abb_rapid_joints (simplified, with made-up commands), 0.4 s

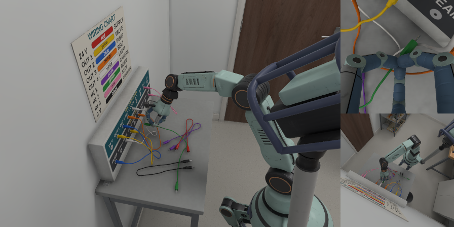R joints 13 15 84 34 57 37, 588 -18 74, 34 36 -87, 45 -87 -19, 0, tips 0 -6 134, 9 4 131, -3 7 135. Torso joints 89. Base. Camera 131 664 829, 35 -68 -64, -89 -45 -2
MoveAbsJ [13.1,15.1,84.2,34.3,56.7,37.0], v10, fine, tool0;
g_MoveTo 0.0;
Set_thumb [0.0,-5.8,134.1];
Set_index [9.2,3.7,131.4];
Set_middle [-3.4,6.7,134.6];
Set_torso [89.1];
Set_base [0.0,0.0,0.0];

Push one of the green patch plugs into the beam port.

MoveAbsJ [14.1,12.8,87.8,34.7,56.6,35.5], v50, fine, tool0;
Set_thumb [0.0,-0.2,130.3];
Set_index [7.0,3.6,130.2];
Set_middle [2.2,-1.3,128.9];
Set_base [0.2,0.0,0.0];
